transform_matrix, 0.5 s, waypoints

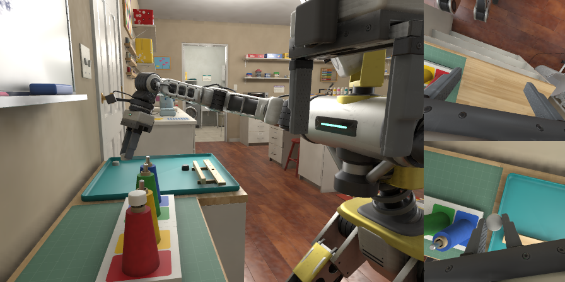R 537 -313 136, 34 12 -93, 34 -94 0, 27. L 340 253 269, 0 0 -100, 0 100 0, 110. Base. Camera 535 459 304, -30 -94 -18, -95 31 0
right matrix: 0.877 0.341 0.338 0.537 0.320 -0.940 0.119 -0.313 0.359 0.004 -0.933 0.136; gripper: 0.027
left matrix: -1.000 0.000 0.000 0.340 0.000 1.000 0.001 0.253 0.000 0.001 -1.000 0.269; gripper: 0.110
base: 0.000 0.000 0.000

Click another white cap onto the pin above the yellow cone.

right matrix: 0.842 0.434 0.320 0.523 0.405 -0.901 0.156 -0.155 0.357 -0.002 -0.934 0.178; gripper: 0.000
